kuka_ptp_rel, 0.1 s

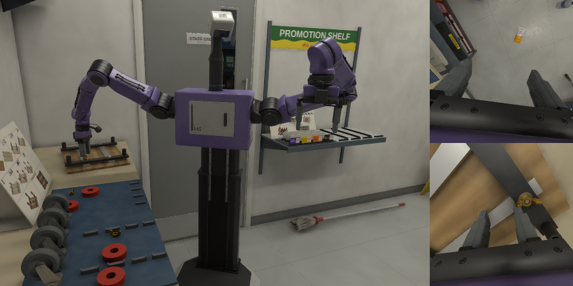R joints 140 42 -86 102 70 -57 -36, 54 -684 65, 0 0 -100, 98 22 0, 41. L joints 151 68 55 98 58 142 151, 437 391 357, 0 0 -100, 0 100 0, 94. Torso joints 779. Base. Camera 1355 275 550, -94 -20 -27, -21 98 2

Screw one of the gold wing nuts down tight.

R: PTP_REL {A1 0.36, A2 -1.34, A3 0.22, A4 2.55, A5 0.27, A6 1.28, A7 -1.38}
R: GRIP(40.5)
L: PTP_REL {A1 -0.06, A2 -0.05, A3 0.02, A4 -0.05, A5 0.04, A6 -0.04, A7 0.02}
